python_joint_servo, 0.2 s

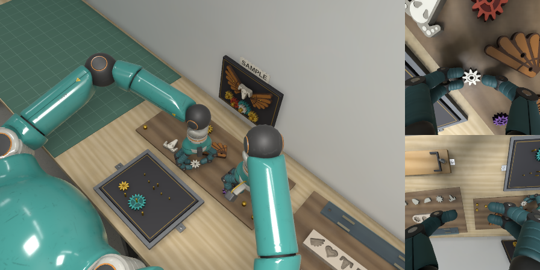R joints 148 93 -78 106 121 -114 -39, 422 -304 250, 0 -1 -100, 0 100 -1, 50, tips 0 -34 131, 12 33 132, -12 33 132. L joints 136 35 -97 83 -70 76 42, 526 -34 12, 0 0 -100, 86 -51 0, 28, tips 0 24 130, 12 -22 131, -12 -22 131. Torso joints 317. Base. Camera 11 -517 1074, 46 41 -79, 71 -71 4
right.servo_j([2.583, 1.625, -1.364, 1.854, 2.107, -1.983, -0.672])
right.gripper.move(0.050)
right.move_thumb(0.000, -0.034, 0.131)
right.move_index(0.012, 0.033, 0.132)
right.move_middle(-0.012, 0.033, 0.132)
left.servo_j([2.375, 0.619, -1.685, 1.451, -1.230, 1.326, 0.729])
left.gripper.move(0.028)
left.move_thumb(0.000, 0.024, 0.130)
left.move_index(0.012, -0.022, 0.131)
left.move_middle(-0.012, -0.022, 0.131)
torso.move(0.317)
base.move(0.000, 0.000, 0.000)

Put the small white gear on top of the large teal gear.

left.gripper.move(0.017)
left.move_thumb(0.000, 0.017, 0.130)
left.move_index(0.012, -0.017, 0.131)
left.move_middle(-0.012, -0.016, 0.131)
